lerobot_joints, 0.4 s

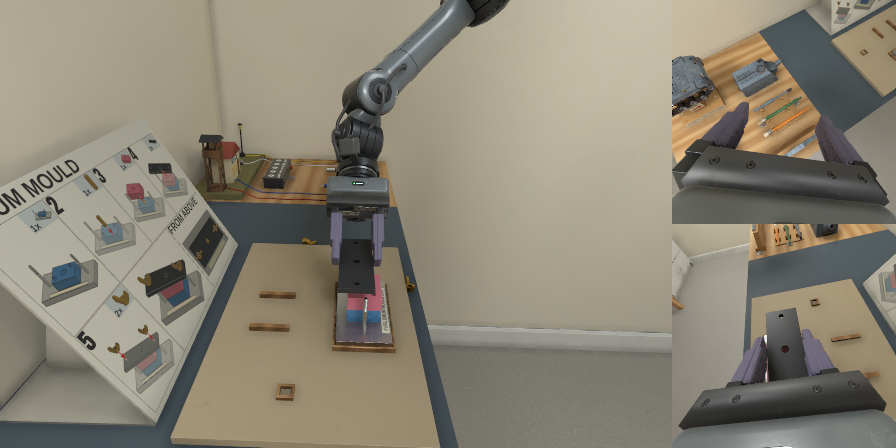R joints 44 64 -86 97 -31 27 -155, 374 -206 123, 0 81 -59, 100 0 0, 49. L joints -38 43 38 127 -65 -12 -139, 358 389 248, 57 -35 -74, -64 -75 -14, 94. Torso joints 723. Base. Camera 396 308 432, 2 -89 -45, -100 -3 2
{"right_j1.pos": 44.2, "right_j2.pos": 64.0, "right_j3.pos": -85.7, "right_j4.pos": 96.5, "right_j5.pos": -31.3, "right_j6.pos": 27.1, "right_j7.pos": -154.7, "right_grip.pos": 53, "left_j1.pos": -37.9, "left_j2.pos": 43.0, "left_j3.pos": 38.4, "left_j4.pos": 126.7, "left_j5.pos": -65.5, "left_j6.pos": -12.3, "left_j7.pos": -138.6, "left_grip.pos": 100, "t1.pos": 723.2, "forward.pos": 0.0, "left.pos": 0.0, "turn_left.pos": 0.0}

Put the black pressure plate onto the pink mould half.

{"right_j1.pos": 42.5, "right_j2.pos": 64.4, "right_j3.pos": -86.2, "right_j4.pos": 97.1, "right_j5.pos": -29.8, "right_j6.pos": 26.8, "right_j7.pos": -155.6, "right_grip.pos": 42, "left_j1.pos": -37.9, "left_j2.pos": 43.0, "left_j3.pos": 38.3, "left_j4.pos": 126.7, "left_j5.pos": -65.4, "left_j6.pos": -12.4, "left_j7.pos": -138.6, "left_grip.pos": 100, "t1.pos": 723.2, "forward.pos": 0.1, "left.pos": -0.1, "turn_left.pos": 0.0}
